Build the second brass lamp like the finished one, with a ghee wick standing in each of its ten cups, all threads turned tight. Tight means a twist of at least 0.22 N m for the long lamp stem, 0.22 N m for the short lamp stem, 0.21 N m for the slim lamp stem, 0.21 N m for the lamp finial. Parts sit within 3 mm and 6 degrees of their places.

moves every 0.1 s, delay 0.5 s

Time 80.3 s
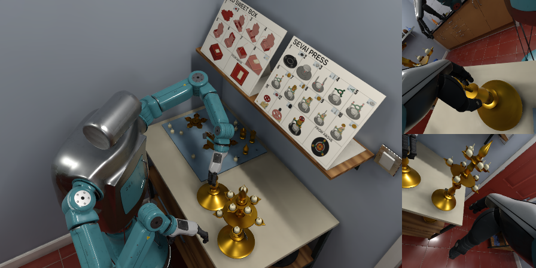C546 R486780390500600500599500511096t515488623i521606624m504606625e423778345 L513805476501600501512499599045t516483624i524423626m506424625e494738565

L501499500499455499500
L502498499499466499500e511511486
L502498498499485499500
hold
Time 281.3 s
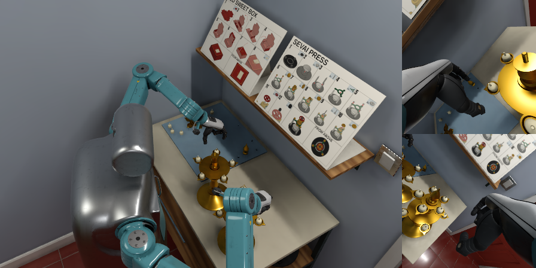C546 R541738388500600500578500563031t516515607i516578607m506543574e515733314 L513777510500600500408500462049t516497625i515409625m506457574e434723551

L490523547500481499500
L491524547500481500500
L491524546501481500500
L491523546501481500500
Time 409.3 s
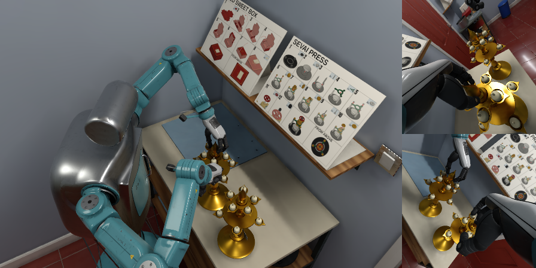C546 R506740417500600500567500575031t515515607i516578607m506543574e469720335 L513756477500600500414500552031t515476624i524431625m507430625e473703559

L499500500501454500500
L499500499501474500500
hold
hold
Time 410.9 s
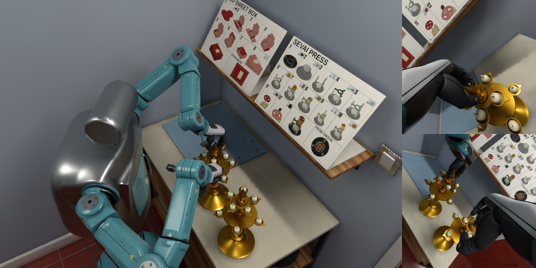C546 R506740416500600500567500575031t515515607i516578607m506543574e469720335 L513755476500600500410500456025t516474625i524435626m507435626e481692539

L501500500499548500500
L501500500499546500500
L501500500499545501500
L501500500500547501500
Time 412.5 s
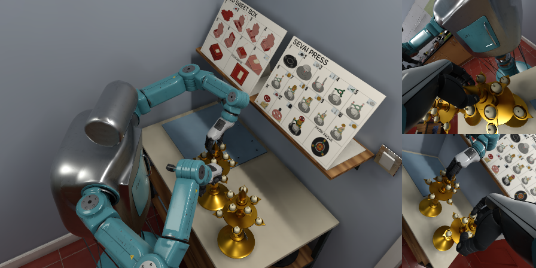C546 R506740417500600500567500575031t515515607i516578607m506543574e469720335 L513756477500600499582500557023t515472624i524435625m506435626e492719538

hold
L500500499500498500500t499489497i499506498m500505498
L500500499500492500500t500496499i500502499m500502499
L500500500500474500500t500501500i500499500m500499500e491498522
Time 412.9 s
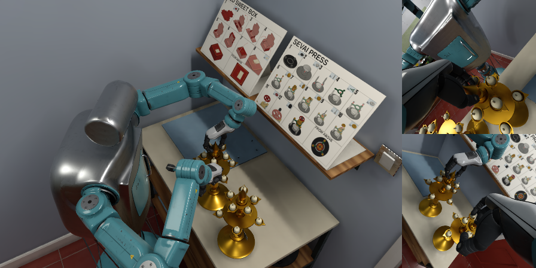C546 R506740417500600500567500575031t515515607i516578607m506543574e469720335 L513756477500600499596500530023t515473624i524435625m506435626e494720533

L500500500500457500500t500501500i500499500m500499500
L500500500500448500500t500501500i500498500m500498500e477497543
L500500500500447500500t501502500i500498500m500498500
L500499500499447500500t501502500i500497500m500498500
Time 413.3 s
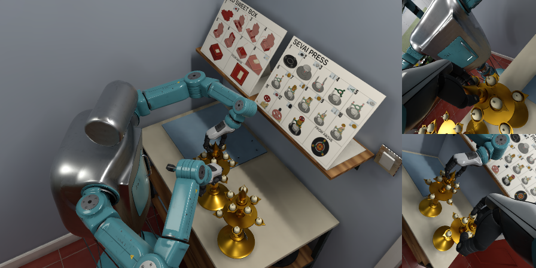C546 R506740417500600500567500575031t515515607i516578607m506543574e469720335 L513756477500600500595500532023t515473624i524435625m506434626e494720534

Re500500500 L500500500499447500500m500498500e470491535
L500500501499447500500
L499499501499449500500i499500500
L499499500499451500500
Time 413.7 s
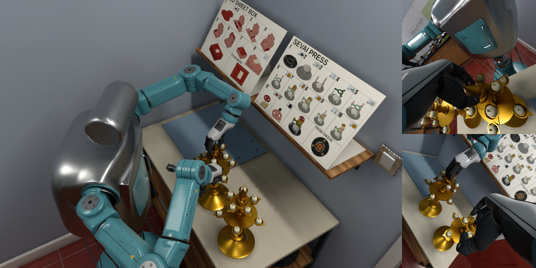C546 R506740417500600500567500575031t515515607i516578607m506543574e469720335 L513756477500600501558499581027t515475624i525433625m506432626e486719550

L500500499500453500500e488480504
L500500499500453500500
L500500500500452500500
L500500500499450500500
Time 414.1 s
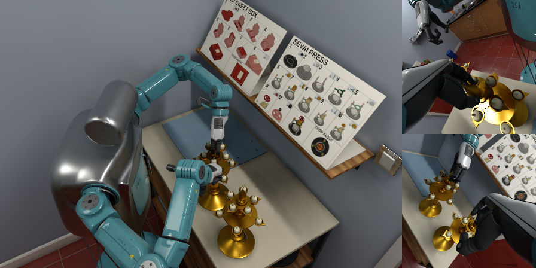C546 R506740417500600500567500575031t515515607i516578607m506543574e469720335 L513756477500600501485499599031t515476624i525430625m506430626e474714562

L500499499499448500500e514472470
L500500499500447500500
L500500499501447500500
L500500500501446500500e519477448
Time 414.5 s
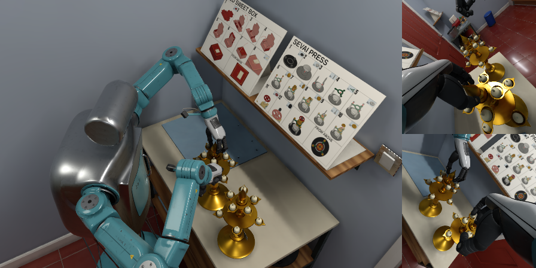C546 R506740417500600500567500575031t515515607i516578607m506543574e469720335 L513756477500600501425499566031t515476624i524431625m506430626e472706561

L500500500501446500500
L500500500501456500500
L500500500501477500500
L500500500500493500500
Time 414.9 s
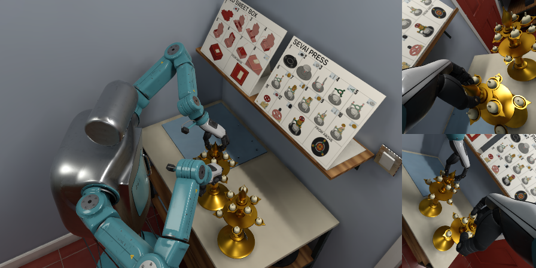C546 R506740417500600500567500575031t515515607i516578607m506543574e469720335 L513756476500600499400500497031t515476624i524431625m506430626e479695546

hold
L499500500
Lt500497500i500502500m500503500
L500500500500501501500t500495500i500505500m500506500
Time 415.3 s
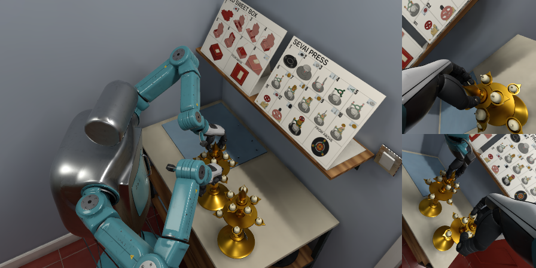C546 R506740416500600500567500575031t515515607i516578607m506543574e469720335 L513756476501600500424500435031t515476624i524431625m506430626e484690530

L500500500500502500500t500495500e498497501
L500500500500505500500t499500500i500505500m500506500
L500500500500510500500t500495499i500501500m500502499
L500501500500525500500t500490498i499503499m500504498
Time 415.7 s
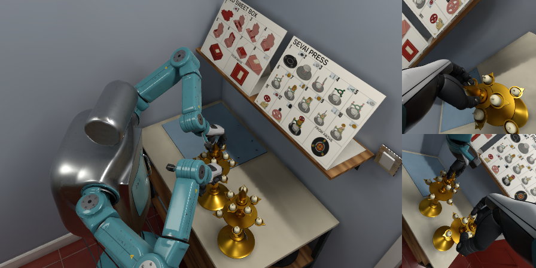C546 R506740417500600500567500575031t515515607i516578607m506543574e469720335 L513756477501600500425500433031t515476624i524431625m506430626e484690530

L500501500500542500500t501485496i499505498m500505497
L500500500500551500500e484517548
L500500500500552500500t500486496i500506498m500507497
L500500500500552500500
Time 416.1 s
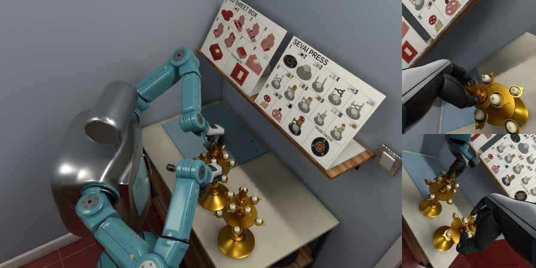C546 R506740417500600500567500575031t515515607i516578607m506543574e469720335 L513755477500600500422500438025t516475625i524434626m506435626e483690531

L500500500500553500500e480527541
L500500500500552500500
L500500500499549500500
L500500500499547500500
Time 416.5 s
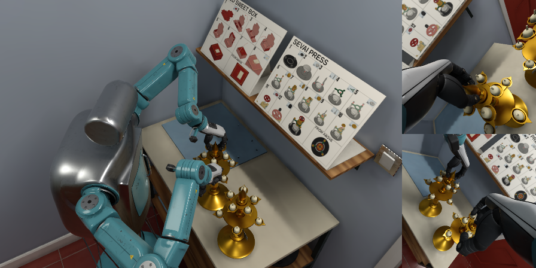C546 R506740417500600500567500575031t515515607i516578607m506543574e469720335 L513756476500600500400500493023t516472624i524434625m506435625e477697549

L501500500500546500500e507524503
L500500500500548499500
L500500500500550500500
L500500500500552500500
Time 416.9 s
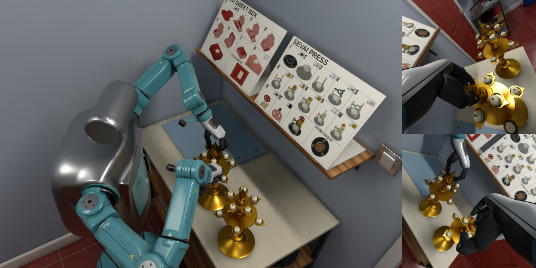C546 R506740417500600500567500575031t515515607i516578607m506543574e469720335 L513756477500600501423499564023t516472624i524435625m506435625e471708562

L500500500500553500500
L500500499500554499500e529505464
L500500499500553499500
L500500500501553499500e525497457
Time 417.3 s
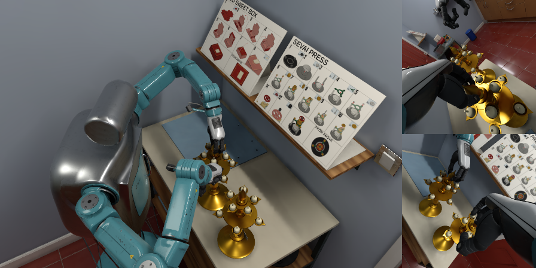C546 R506740417500600500567500575031t515515607i516578607m506543574e469720335 L513756477500600500481500598023t516472624i524435625m506435625e476717561

L500500500501553500500
L499500499501543500500e515495464
L499500500501523499500
hold
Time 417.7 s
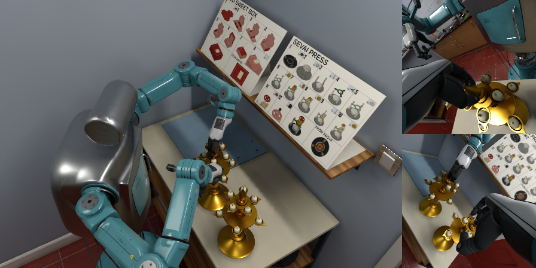C546 R506740417500600500567500575031t515515607i516578607m506543574e469720335 L513756477500600499555501583023t516472624i524435625m506435625e488720547

hold
L500500500501500500500
hold
hold
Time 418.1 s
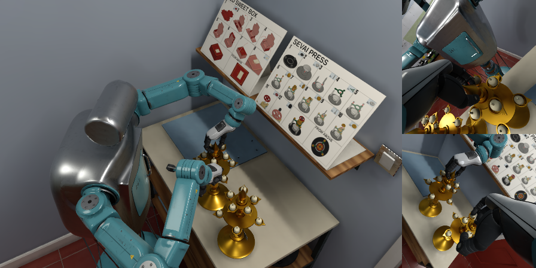C546 R506740416500600500567500575031t515515607i516578607m506543574e469720335 L513756476499600499595501532023t516473624i524435625m506435625e494719534

L500500500501497499500t500489497i499505499m500505498
L500500500501491500500t500496499i499502499m500502499
L500500500500475500500t500501500i500499500m500499500
L500500500500458500500m500499500e484498535
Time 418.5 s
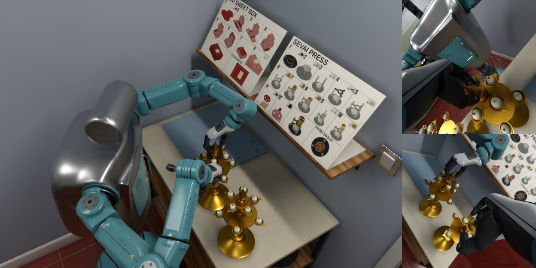C546 R506740417500600500567500575031t515515607i516578607m506543574e469720335 L513756476500600499596501529023t516473624i524435625m506435625e494719533

L500500501500449500500t500501500i500498500m500498500
L500500501499447500500t501502500i500498500
L500500500499447500500m500499500e472495540
L500500500500448500500
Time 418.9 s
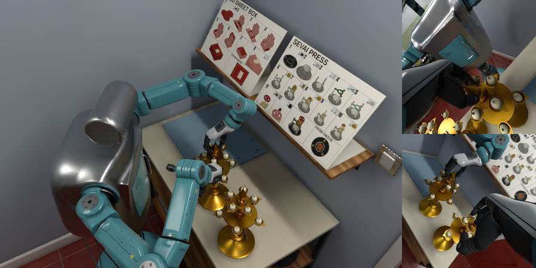C546 R506740417500600500567500575031t515515607i516578607m506543574e469720335 L513756476500600500592500539024t516473624i524434625m506434625e493719537

L500500500500448500500t499500500m500499500
L499499500499448499500e473483522
L499499500499450499500i499499500m500499500
L499499500499453500500m500499500
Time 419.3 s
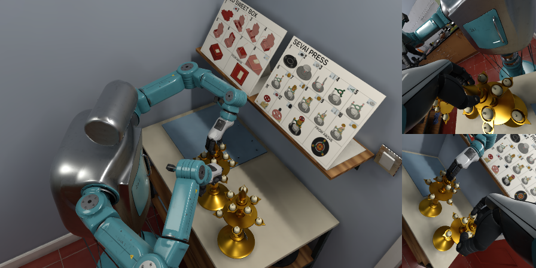C546 R506740417500600500567500575031t515515607i516578607m506543574e469721335 L513756477500600501542499591028t516475624i524432625m506432625e483718554

L500500500499454500500
L501500500500453500500
L500500499500451500500
L500500499500449500500e515473469
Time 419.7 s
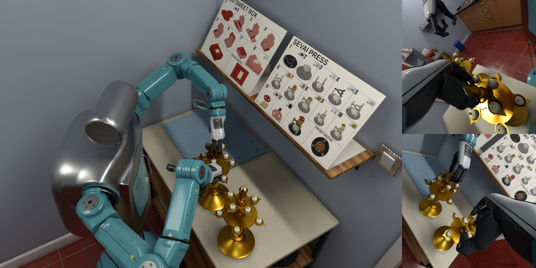C546 R506740417500600500567500575031t515515607i516578607m506543574e469721335 L513756477500600501468499595030t516476624i524431625m506431625e472711563

L500500499500447500500
L501499500500447500500e519473453
L500500500500447500500
L500500500501447500500e516481448
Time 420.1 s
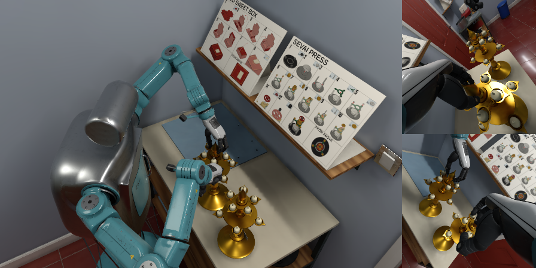C546 R506740417500600500567500575031t515515607i516578607m506543574e469721335 L513756477500600501415499553030t515476624i523431625m506430625e473703559

L500500500501459500500
L500500499501479500500
hold
hold
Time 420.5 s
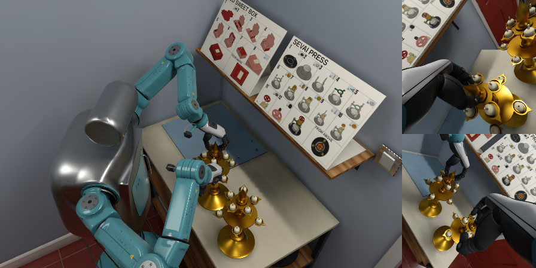C546 R506740417500600500567500575031t515515607i516578607m506543574e469720335 L513756477500600499402499480030t515476624i523431625m506430625e480692541

hold
L500500500500501500500t500497500i500501500m500503500
L500500500500503500500t500495500i500504500m500505500
L500500500500506500500m500505500
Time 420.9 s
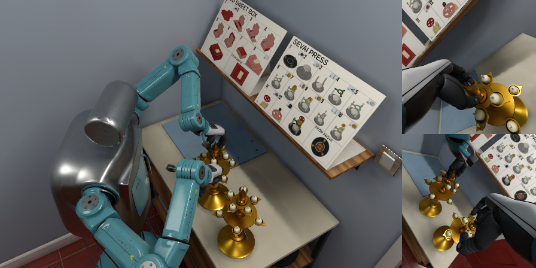C546 R506740416500600500567500575031t515515607i516578607m506543574e469720335 L513756476500600500422500437031t515476624i523431625m506430625e483689530

L500500500500510500500t500501500i500504500m500505500
L500500500500524500500t499499499i500499500m500501499
L500500500500539500500t500488497i500503499m500505498
L499500500500546500500t501477494i499508498m500509496e485516545
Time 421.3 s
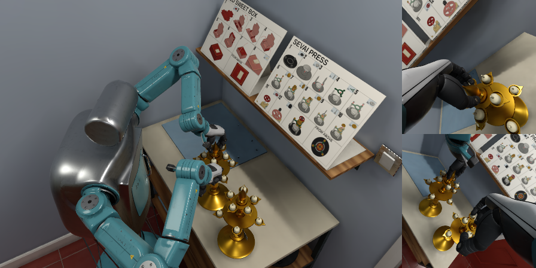C546 R506740416500600500567500575031t515515607i516578607m506543574e469720335 L513756476500600500422500438028t515475624i523431625m506432625e483689531

L500500501500547500500t502472490i498512496m499513494
L500500500499547500500e481523543
L501500500499547500500i498512496m500514494
L501500501500547500500t501474491
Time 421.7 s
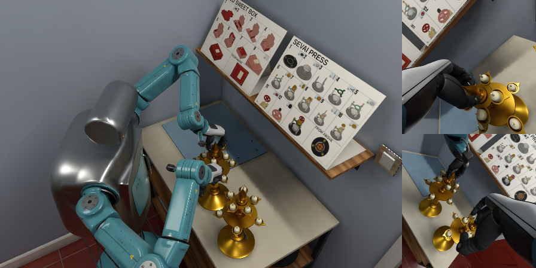C546 R506740416500600500567500575031t515515607i516578607m506543574e469720335 L513756476500600500408500461026t516475624i524434625m506434626e481692540

L501500500500547500500
L501500500500547500500
L501500500499545500500
L501500500499536500500e505512500
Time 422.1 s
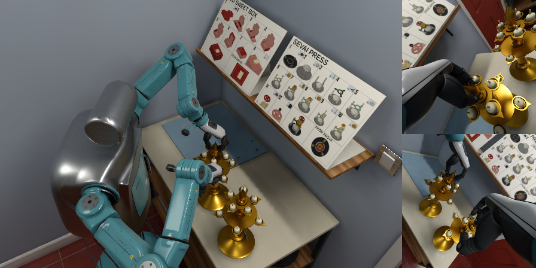C546 R506740417500600500567500575031t515515607i516578607m506543574e469720335 L513756476500600500404500528022t516471624i523434625m505435625e474701557

L500500500500525500500
L500500499500519500500
L500500499500518500500t500477492i499510497m499512495
L500500500500518500500t499480494i499508498m499510497
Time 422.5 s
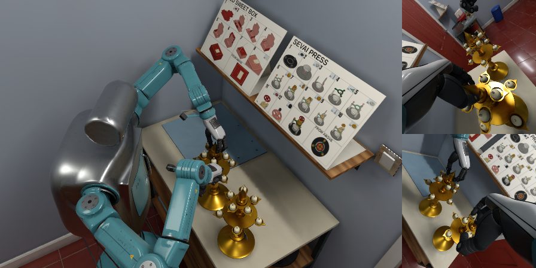C546 R506740417500600500567500575031t515515607i516578607m506543574e469720335 L513756477500600500444500583022t517472624i523435625m507435625e472711563

L500500499500517500500t499482494
L500500499500517500500t499479493i499509498m500511496
L500500499500518500500t499480494m500510496e508501492
L500500499501518501500t499477492i499510497m500511495
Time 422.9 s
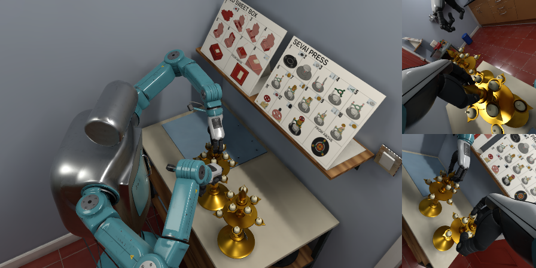C546 R506740417500600500567500575031t515515607i516578607m506543574e469720335 L513756477500600500478500597022t517472624i523435625m507435625e474714562

L500500499501518500500t500475491i498511496m500513494
L500500500500518500500t499477492i498510497m500511495
L500500500500518500500t499475491i498511497m500512495
L500500499501518500500t499476492i499510497
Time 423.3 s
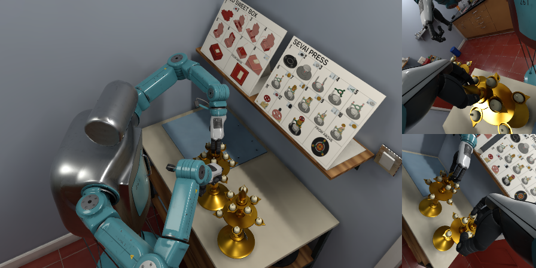C546 R506740417500600500567500575031t515515607i516578607m506543574e469720335 L513756477501600499503501600022t517472624i524435625m506435625e478716559

L500500499501518500500t499479493i499509497m499511496
L500500499500518500500t499477493i499510497
L500500500500517500500t499475491i498511497m499512495e509500487
L500500500500517500500t499473491m500513495
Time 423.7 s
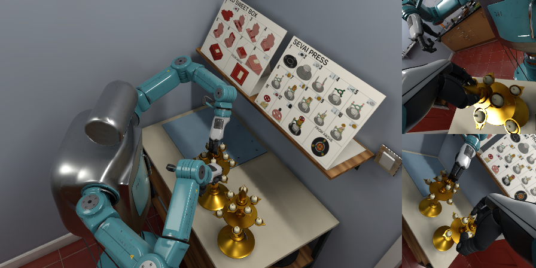C546 R506740417500600500567500575031t515515607i516578607m506543574e469720335 L513756477500600499529501596022t516472624i524435625m506435625e482717555

L500500499501518500500
L500500499501518500500
L500500499500518500500
L499500499500518500500e508499485
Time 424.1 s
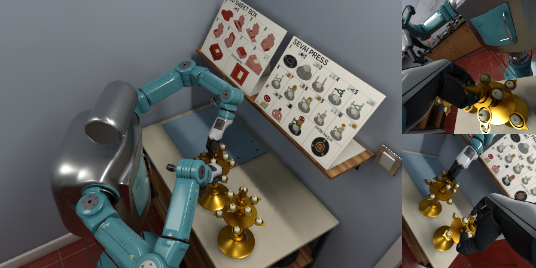C546 R506740417500600500567500575031t515515607i516578607m506543574e469720335 L513756477500600499553500585022t517472624i524435625m506435625e486718549

L499500500501517500500
L499500500501513500500t496474490i499513496
L499500500500509500500
L499500500500507500500
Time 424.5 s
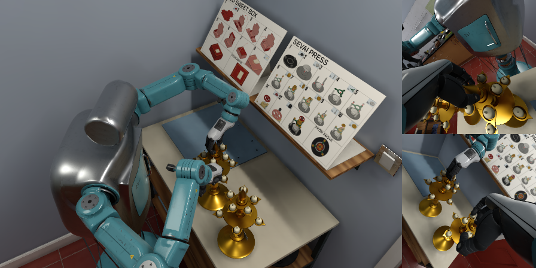C546 R506740417500600500567500575031t515515607i516578607m506543574e469720335 L513756477500600500573500568022t518471624i524434625m506435625e490719543

L499500500501507500500
L499500500501507500500t494474490
L499500500500506500500
L499500500500506500500
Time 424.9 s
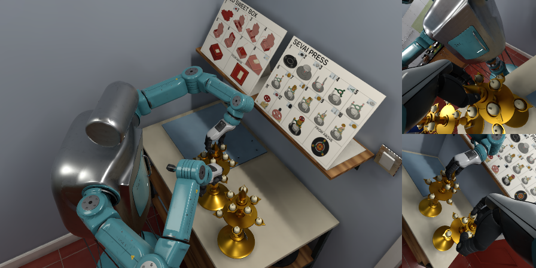C546 R506740416500600500567500575031t515515607i516578607m506543574e470721335 L513756476500600500586500552021t519472624i524434625m506436625e492719539

L499500500500507500500
L499500500500507500500
L499500500500507500500t492474490
L500500500500499500500
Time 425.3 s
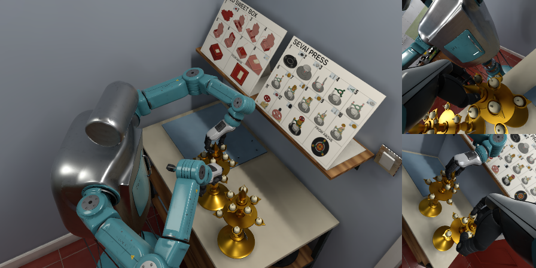C546 R506740416500600500567500575031t515515607i516578607m506543574e470721335 L513756476500600500590500544021t519471624i525435625m505436625e493719536

hold
hold
hold
Lt492475490m501512495
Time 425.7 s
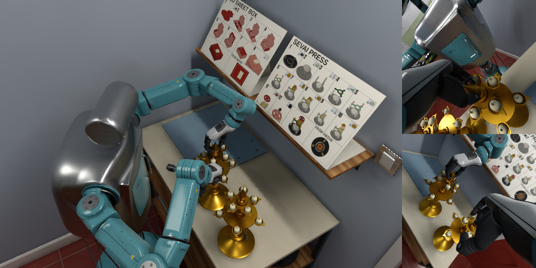C546 R506740417500600500567500575031t515515607i516578607m506543574e470721335 L513756476500600499593500536021t519471624i525435625m505436625e494719535

Lt496480493i498510497m500510496
Lt497492498i499504499m500504499
L499500500500500500500t500501500i500499500m500499500
L500500500500496500500i500499500
L500500500500491500500t499501500i500498500m500498500
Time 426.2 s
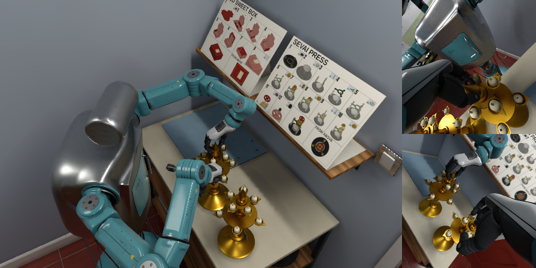C546 R506740417500600500567500575031t515515607i516578607m506543574e470721335 L513756476500600499592500538021t519471624i525435625m505436625e494719535

L500500500500480500500t499501500i500498500m500498500
L500500500500468500500t499504500i500495500m500494500e487499527
L500500501500461500500t498507500i500494500m501493500
L499500501500459500500t497506500i499496500e479497534
L500499500499459500500t497503500
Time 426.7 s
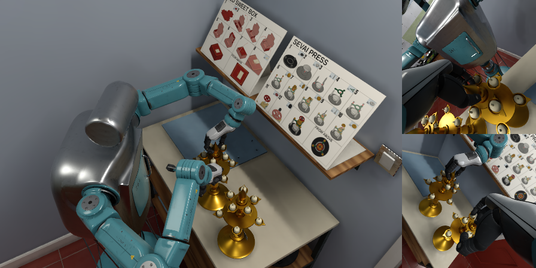C546 R506740417500600500567500575031t515515607i516578607m506543574e470721335 L513756476500600500590500544026t519474625i525433625m505434626e493720537

L500499500499461500500
L500500500499475500500e486495518
L500500500499490500500
hold
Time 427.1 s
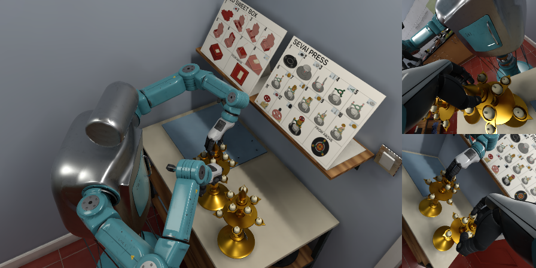C546 R506740417500600500567500575031t515515607i516578607m506543574e470721335 L513756476500600501555499583038t517480625i524427625m506427626e486719549

hold
hold
L500488500
L500475500
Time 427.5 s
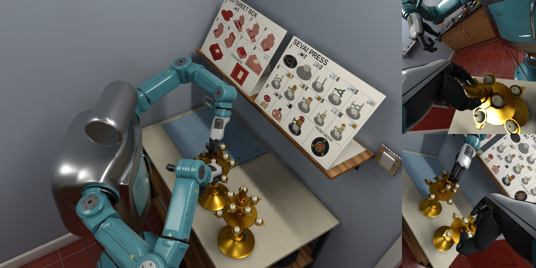C546 R506740417500600500567500575031t515515607i516578607m506543574e470721335 L513756476500600500520500598039t515481625i524427625m506427626e480717557

L500462501500499500500
L500454503501497500500e497479495
L500450507501492500500e493477498
L500452512500486500500e488478503
L501457515500482500500e484480507
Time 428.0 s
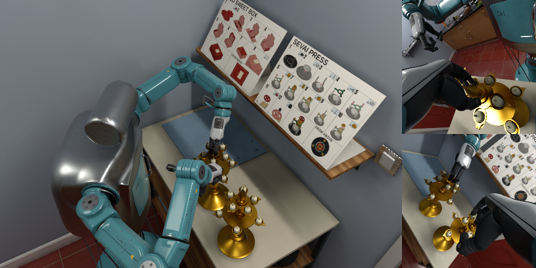C546 R506740417500600500567500575031t515515607i516578607m506543574e470721335 L513753476500600499520501598039t515481625i524427625m506427626e480715556

L501461517500481500500
L501463516500481500500
L501463516500481500500
L500463516500481500500
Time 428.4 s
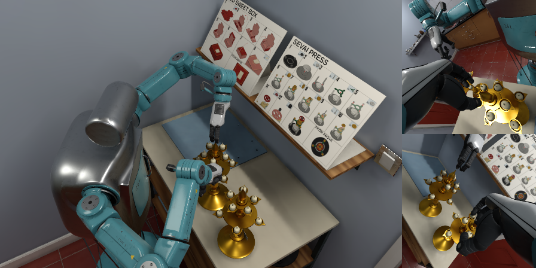C546 R506740416500600500567500575031t515515607i516578607m506543574e470721335 L513733478500600500512500599039t515481625i524427625m506427626e477707556

L500464516500482500500e487482500
L501468514500484500500e488483499
L501472512500486500500
L500480509500490500500
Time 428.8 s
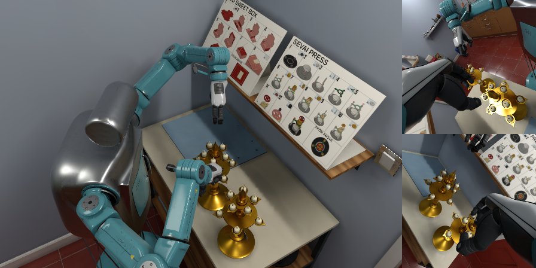C546 R506740417500600500567500575031t515515607i516578607m506543574e470721335 L513716485500600500484500599039t515481625i524427625m506427626e471700558

L500487505500493500500
L500494502
hold
L500499500
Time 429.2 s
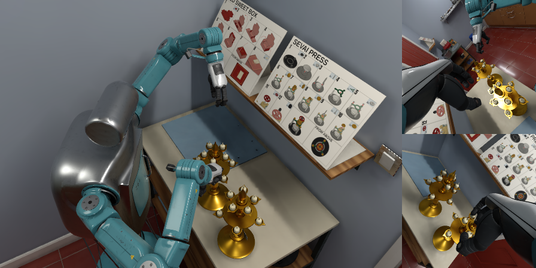C546 R506740417500600500567500575031t515515607i516578607m506543574e470721335 L514702492500600500459500591039t515481625i524427625m506427626e466693558

hold
L500500500
hold
hold
